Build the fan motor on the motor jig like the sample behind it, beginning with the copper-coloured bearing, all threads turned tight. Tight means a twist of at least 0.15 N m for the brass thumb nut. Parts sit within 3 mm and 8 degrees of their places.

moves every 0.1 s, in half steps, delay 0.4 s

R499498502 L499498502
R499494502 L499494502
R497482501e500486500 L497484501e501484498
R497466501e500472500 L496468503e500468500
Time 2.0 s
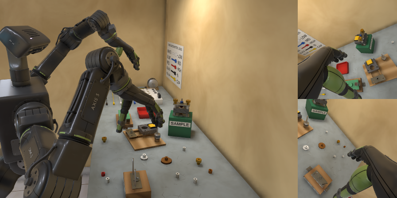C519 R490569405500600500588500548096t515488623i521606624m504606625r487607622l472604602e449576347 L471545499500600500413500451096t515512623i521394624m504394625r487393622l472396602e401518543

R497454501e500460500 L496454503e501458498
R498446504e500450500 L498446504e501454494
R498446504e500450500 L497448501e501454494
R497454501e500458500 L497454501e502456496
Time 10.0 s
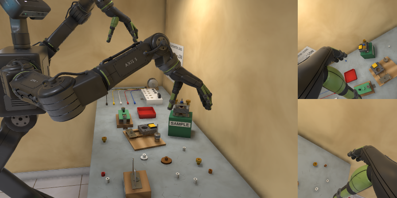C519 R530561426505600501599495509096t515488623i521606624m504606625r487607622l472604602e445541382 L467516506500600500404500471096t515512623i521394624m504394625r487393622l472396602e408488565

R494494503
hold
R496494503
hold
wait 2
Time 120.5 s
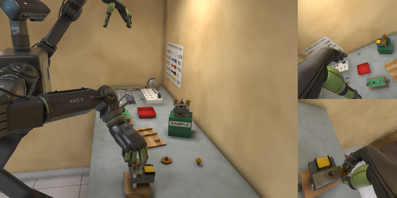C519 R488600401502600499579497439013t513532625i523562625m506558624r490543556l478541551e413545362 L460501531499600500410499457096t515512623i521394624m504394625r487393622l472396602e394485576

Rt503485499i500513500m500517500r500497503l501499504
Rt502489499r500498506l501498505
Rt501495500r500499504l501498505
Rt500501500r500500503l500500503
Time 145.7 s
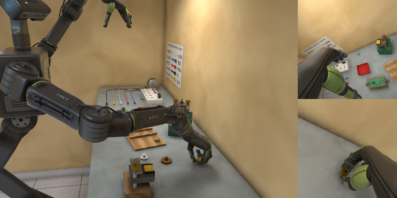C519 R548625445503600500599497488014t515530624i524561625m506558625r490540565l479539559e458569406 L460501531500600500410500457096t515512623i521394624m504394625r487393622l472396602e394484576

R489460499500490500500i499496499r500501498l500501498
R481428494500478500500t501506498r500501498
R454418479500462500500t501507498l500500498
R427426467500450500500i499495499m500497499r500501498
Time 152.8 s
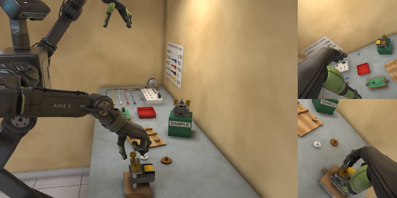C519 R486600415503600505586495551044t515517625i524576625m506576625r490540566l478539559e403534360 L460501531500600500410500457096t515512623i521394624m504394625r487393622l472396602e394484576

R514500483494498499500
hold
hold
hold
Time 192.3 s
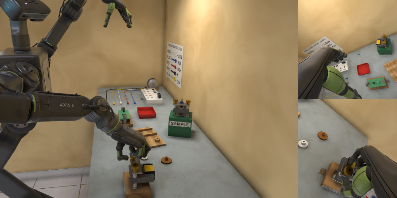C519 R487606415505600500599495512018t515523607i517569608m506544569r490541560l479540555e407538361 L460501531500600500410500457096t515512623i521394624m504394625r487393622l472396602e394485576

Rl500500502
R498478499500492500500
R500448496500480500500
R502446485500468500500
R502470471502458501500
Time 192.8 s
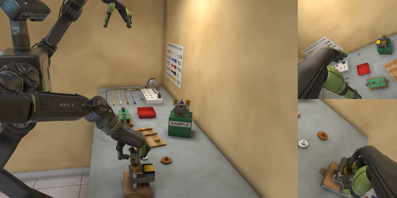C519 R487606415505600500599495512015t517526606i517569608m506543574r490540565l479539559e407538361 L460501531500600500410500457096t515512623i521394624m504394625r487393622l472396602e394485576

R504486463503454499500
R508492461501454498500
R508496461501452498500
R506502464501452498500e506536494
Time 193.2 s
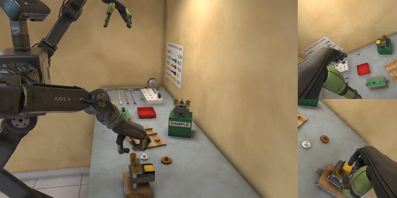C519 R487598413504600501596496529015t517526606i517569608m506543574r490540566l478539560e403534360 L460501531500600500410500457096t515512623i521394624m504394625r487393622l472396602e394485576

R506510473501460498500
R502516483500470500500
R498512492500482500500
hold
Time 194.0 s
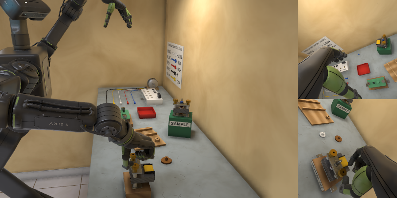C519 R490600401504600505568494573015t517525606i517569608m506543574r490540566l478539560e403537360 L460501531500600500410500457096t515512623i521394624m504394625r487393622l472396602e394484576

R496506503498514499500
R496510503498516499500
R495514504500514500500
R496520503
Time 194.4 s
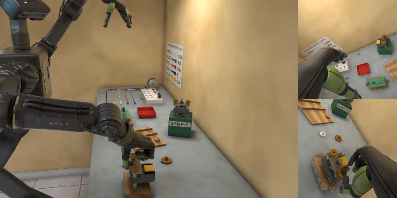C519 R489601401503600504569495573015t517525606i517569608m506543574r490540566l478539560e403537360 L460501531500600500410500457096t515512623i521394624m504394625r487393622l472396602e394484576

R497520501
hold
R499500502
hold
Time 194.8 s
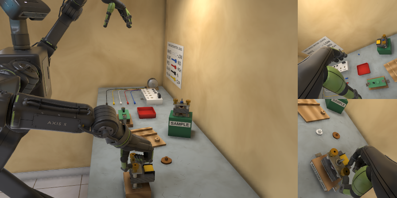C519 R489604401504600503576495565015t517525606i517569608m506543574r490540566l478539560e402536360 L460501531500600500410500457096t515512623i521394624m504394625r487393622l472396602e394484576

hold
Rt501505500i501495500
hold
Ri500495500
Rt500498500i500495500
Ri500495500
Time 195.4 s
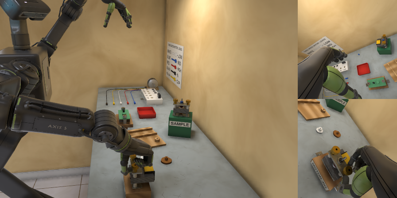C519 R489606401504600503576495565015t517525606i517569608m506543574r490540566l478539560e403536360 L460501531500600500410500457096t515512623i521394624m504394625r487393622l472396602e394484576

Rt500499500i500499500
Rt500508497i501493496m500501499r500500499l501500499
Rt501516493i503486491m500500497r500500497l501500497
Rt502520491i504483489
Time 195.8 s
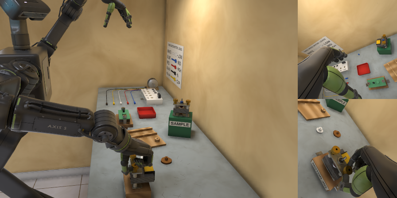C519 R489606401504600503576495565009t518529606i518563608m507543574r490540566l478539560e403536360 L460501531500600500410500457096t515512623i521394624m504394625r487393622l472396602e394484576

Rt502518492m500500497r500500497
Ri504483491m500500497r500500497l501500498
Rt503518491i504482490m500500497l501500498
Rm500500497r500500497l500500498
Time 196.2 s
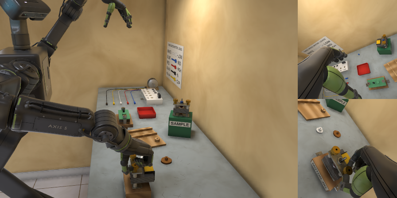C519 R489606401504600503576495565007t517530606i518561607m507544572r490540565l479539559e403536360 L460501531500600500410499457096t515512623i521394624m504394625r487393622l472396602e394484576

R495498504498506499500t503518490i504481489m500500497r500500497l500500498
R495498504498524499500m500500497l500500498
R495498504500538500500
R495498504500546500500m500501498r499501498l500501498
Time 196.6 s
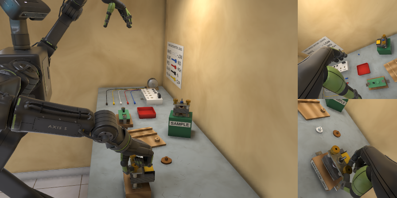C519 R489606401504600503576495565005t517532606i518560607m507543568r491540561l480539555e403536360 L460501531500600500410500457096t515512623i521394624m504394625r487393622l472396602e394484577

R495498504500542500500
R498498504500524500500
R499498502m500501499r500502499l500501499
hold
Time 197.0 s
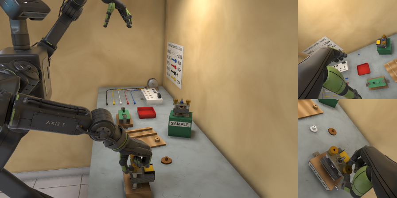C519 R489606400504600502585495553004t516532606i518560607m507543565r491540558l479539553e401534360 L460501531500600500410500457096t515512623i521394624m504394625r487393622l472396602e394484577

hold
R496498503498522499500e498510499
R496498503498542499500
R498498504500534500500
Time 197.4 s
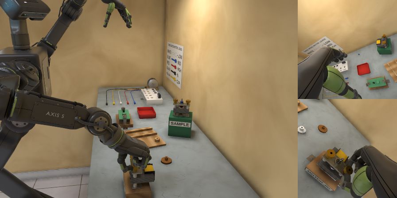C519 R489606401505600502593495536005t515532606i518560607m507545564r490541557l479541552e401531360 L460501531500600500410500457096t515512623i521394624m504394625r487393622l472396602e394484576

R499498502500516500500
hold
Rt508518490r500501499l500501500
R499498502500500500500
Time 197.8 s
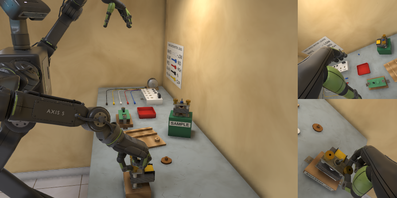C519 R489606401505600500597495522005t514533606i519561607m507545563r490542556l478541551e400533360 L460501531500600500410500457096t515512623i521394624m504394625r487393622l472396602e394484576

hold
R496498503500510500500
R496500503500532500500
R496500503500540500500
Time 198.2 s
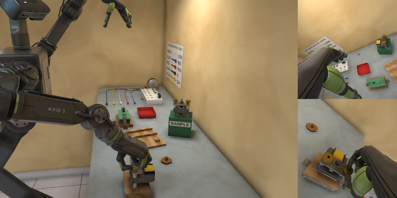C519 R489606401505600500599495515005t514533606i519560607m507545563r490542556l478541551e401533360 L460501531500600500410500457096t515512623i521394624m504394625r487393622l472396602e394484576

R498498504498526499500
hold
hold
R496500503500524500500
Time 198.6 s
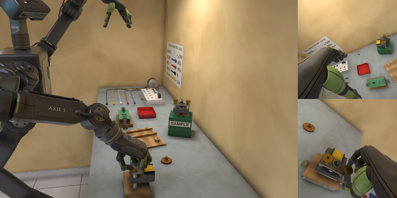C519 R489606401505600500600495506005t515532606i519560607m507545563r490543556l478542551e401534360 L460501531500600500410500457096t515512623i521394624m504394625r487393622l472396602e394484576

R496498503500544500500i504482490
R498498504500534500500
hold
hold
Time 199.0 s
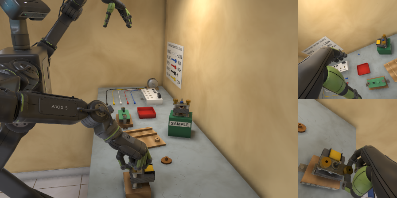C519 R489606401506600499600494495005t515532606i519560607m507545563r490543556l478542551e402535360 L460501531500600500410500457096t515512623i521394624m504394625r487393622l472396602e394484576

R497498501498524499500
R496498503498544499500t508518489i504482490
R496498503499534502500
R496498503499514502500
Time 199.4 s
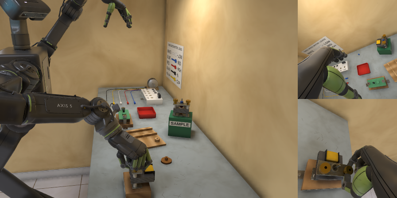C519 R489606401505600498596494474005t515533606i518561607m507545563r490543556l478542551e405538360 L460501531500600500410500457096t515512623i521394624m504394625r487393622l472396602e394484576

R497498501500504500500
hold
hold
R496498503500524500500
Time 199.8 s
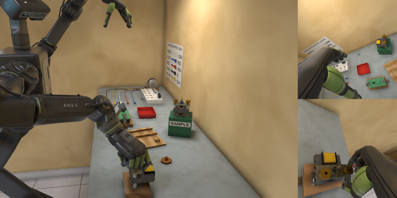C519 R488606401505600497590494456005t515533606i518561607m507545563r490543556l478542551e410541361 L460501531500600500410500457096t515512623i521394624m504394625r487393622l472396602e394484576

R496498503500544500500
R498498504497534501500
hold
R497498501500504500500
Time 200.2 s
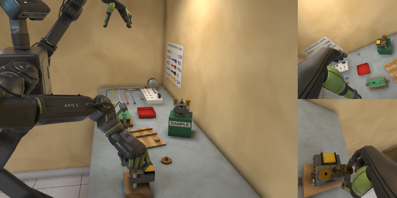C519 R488606401505600497589494455005t515533606i518561607m507545563r490543556l478542551e410541361 L460501531500600500410500457096t515512623i521394624m504394625r487393622l472396602e394484576

R497498501
hold
R497498501500506500500t509518490
R496498503500526500500
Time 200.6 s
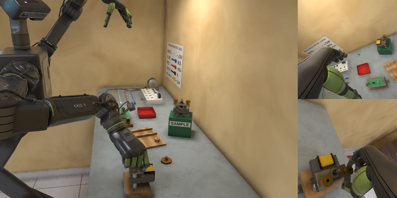C519 R488606401504600495578494438005t515533606i518561608m507545563r490543556l478542551e415546363 L460501531500600500410500457096t515512623i521394624m504394625r487393622l472396602e394484576

R496498503498542499500
R498498504498532499500
R498498504500514500500
hold
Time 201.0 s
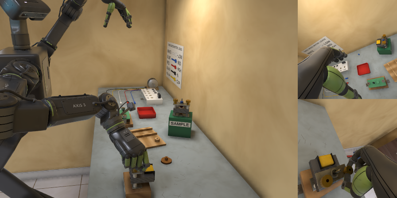C519 R488606401504600496577494437005t515533606i518561608m507545563r490543556l478542551e415546363 L460501531500600500410500457096t515512623i521394624m504394625r487393622l472396602e394484576

Rt498514493i504481489
Rt494511495i504482489
hold
Rt495509495i504484490r500500501
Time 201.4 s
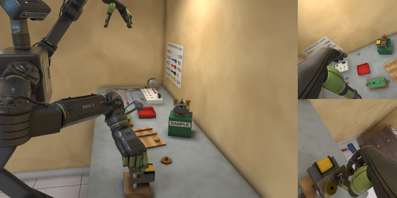C519 R489606401504600495563494423000t525537604i518559607m507545563r490543556l478542551e421550365 L460501531499600500410499457096t515512623i521394624m504394625r487393622l472396602e394484576

Rt497501499i501495496m500499504r499500503l501498502
Rt496490503i499508501r500499504l501497504
Rt495484504i498514502m500499506r500499506l501498507
R485498494t494482504i498514502r500499504l500499506
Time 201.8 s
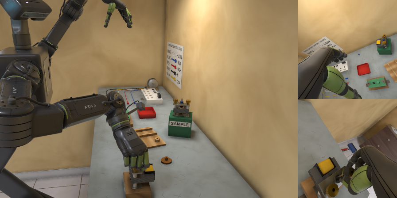C519 R490606402504600496563494423000t523543603i519554606m507545563r490543556l478542551e422550365 L460501531499600500410499457096t515512623i521394624m504394625r487393622l472396602e394484577

Rt494486501i498511501m500500506
Rt497494500i499504500m500500505r500500502
Rt499500499i500499500r500500502l501500501
R501498503500488500500t501502500r500500502
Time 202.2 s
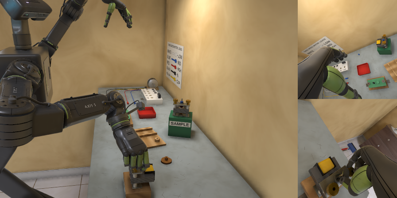C519 R489606402503600495563494422002t522536605i518562607m507544567r490542560l479539555e421550365 L460501531500600500410499457096t515512623i521394624m504394625r487393622l472396602e394484577

R495496497500456500500
R490496492500426500500i500499500r500499501
R491494495500414500500r500499501
R496494500502414501500
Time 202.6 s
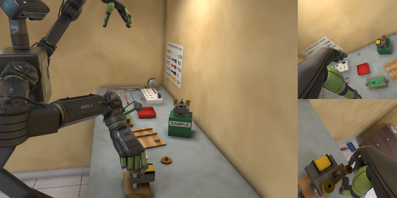C519 R488606401503600495563494422018t516523607i517571608m507544574r490542563l478539559e421550365 L459501530500600500409500458096t515512623i521394624m504394625r487393622l472396602e394484576

R499498502502414501500r500499501e444458494
R501498503503430499500
R502494501502470496500
R500494500501504498500
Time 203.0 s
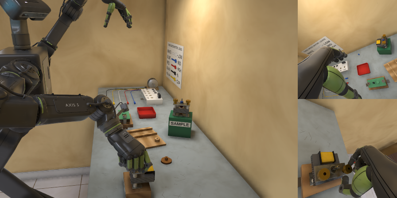C519 R487606400504600497590495458016t517525607i517569608m507544574r490541565l479539559e408540361 L460501531500600500410500457096t515512623i521394624m504394625r487393622l472396602e394484576

R496496503501510498500
hold
hold
hold
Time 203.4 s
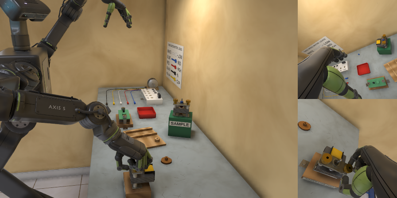C519 R488606400505600499600495502016t517525607i517569608m507544574r490540566l479539559e400533360 L460501531500600500410499457096t515512623i521394624m504394625r487393622l472396602e394485576

R500498500
hold
R502498501500502500500
R506500501500506500500
hold
